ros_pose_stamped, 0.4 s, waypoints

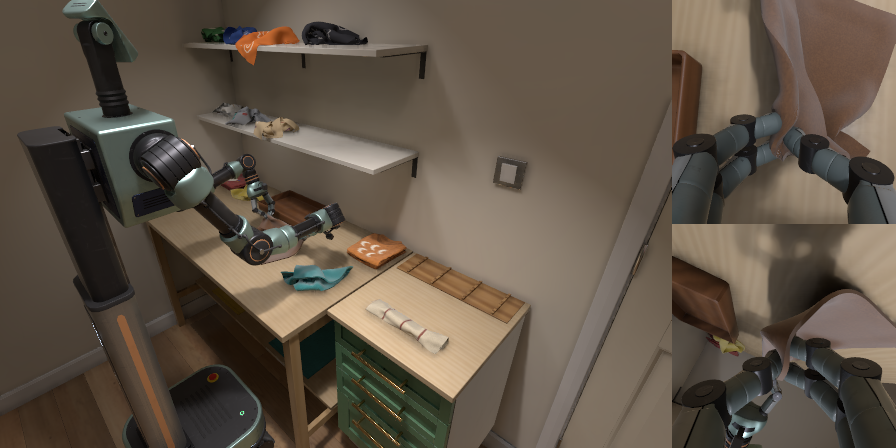R 559 -62 106, 5 81 -59, -88 -24 -40, 0, tips 0 -6 146, 12 7 148, -12 5 147. L 549 163 101, 3 -44 -90, -100 0 -4, 0, tips 0 7 143, 12 -9 144, -12 -9 145. Base. Camera -213 -1068 816, 60 64 -48, 72 -70 -3
right_pose: {position: {x: 0.5589, y: -0.0616, z: 0.1057}, orientation: {x: -0.758, y: 0.468, z: 0.215, w: 0.399}}
right_gripper: {position: 0.0000}
right_thumb: {thumb_x: 0.0000, thumb_y: -0.0063, thumb_z: 0.1455}
right_index: {index_x: 0.0115, index_y: 0.0069, index_z: 0.1479}
right_middle: {middle_x: -0.0115, middle_y: 0.0052, middle_z: 0.1470}
left_pose: {position: {x: 0.5489, y: 0.1634, z: 0.1005}, orientation: {x: 0.684, y: -0.693, z: 0.172, w: 0.147}}
left_gripper: {position: 0.0000}
left_thumb: {thumb_x: 0.0000, thumb_y: 0.0075, thumb_z: 0.1433}
left_index: {index_x: 0.0115, index_y: -0.0090, index_z: 0.1443}
left_middle: {middle_x: -0.0115, middle_y: -0.0087, middle_z: 0.1451}
base: {forward: 0.0000, left: 0.0000, turn_left: 0.000}

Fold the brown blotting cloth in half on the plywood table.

right_pose: {position: {x: 0.5660, y: -0.0601, z: 0.0977}, orientation: {x: -0.756, y: 0.470, z: 0.216, w: 0.402}}
right_gripper: {position: 0.0003}
right_thumb: {thumb_x: 0.0000, thumb_y: 0.0208, thumb_z: 0.1289}
right_index: {index_x: 0.0115, index_y: -0.0166, index_z: 0.1354}
right_middle: {middle_x: -0.0115, middle_y: -0.0165, middle_z: 0.1350}
left_pose: {position: {x: 0.5588, y: 0.1649, z: 0.0885}, orientation: {x: 0.688, y: -0.694, z: 0.155, w: 0.145}}
left_thumb: {thumb_x: 0.0000, thumb_y: -0.0120, thumb_z: 0.1312}
left_index: {index_x: 0.0115, index_y: 0.0049, index_z: 0.1376}
left_middle: {middle_x: -0.0115, middle_y: 0.0076, middle_z: 0.1370}
base: {forward: 0.0005, left: -0.0001, turn_left: 0.000}
